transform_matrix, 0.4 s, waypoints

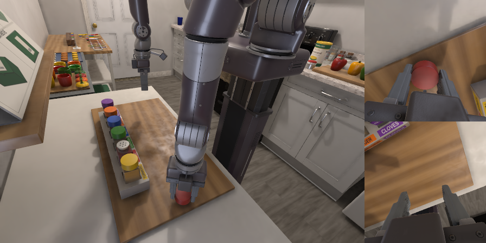R 297 -216 162, 0 0 -100, -26 -96 0, 59. L 353 281 44, 1 0 -100, 82 -57 1, 46. Base. Camera 525 525 495, -43 -71 -57, -88 47 7
right matrix: 0.964 -0.264 -0.002 0.297 -0.264 -0.964 -0.001 -0.216 -0.002 0.001 -1.000 0.162; gripper: 0.059
left matrix: 0.570 0.821 0.012 0.353 0.822 -0.570 -0.004 0.281 0.004 0.012 -1.000 0.044; gripper: 0.046
base: 0.000 0.000 0.000

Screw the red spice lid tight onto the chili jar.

right matrix: 0.964 -0.264 -0.001 0.297 -0.264 -0.964 0.000 -0.217 -0.001 0.001 -1.000 0.162
left matrix: 0.162 0.987 0.002 0.405 0.987 -0.162 0.003 0.194 0.004 0.002 -1.000 0.145; gripper: 0.040
